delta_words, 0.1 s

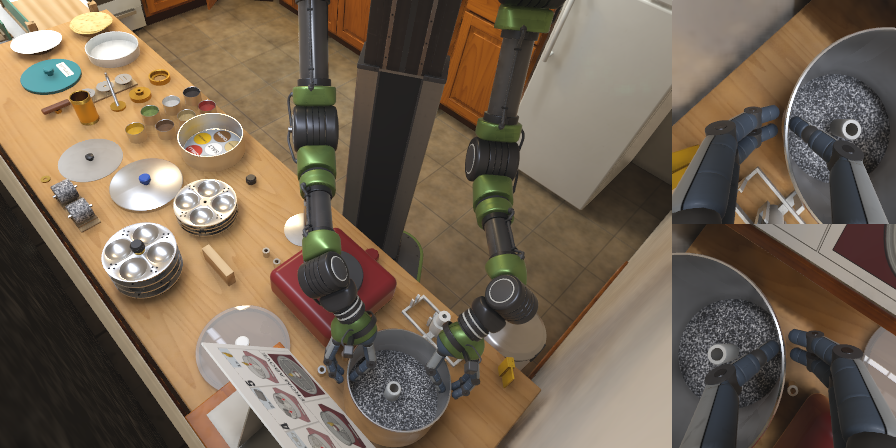R 75 957 349, -6 88 -47, -99 0 12, 10, tips 0 -14 146, 12 14 147, -12 14 147. L 284 958 325, -6 88 -47, -99 0 12, 11, tips 0 14 145, 12 -14 147, -12 -14 147. Base. Camera 1064, 4 79 61, 100 -5 0

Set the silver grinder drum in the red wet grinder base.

R right 0 close 9t500505500i500495500m500495500 L close 9t500495500i500505500m500505500 B500500500
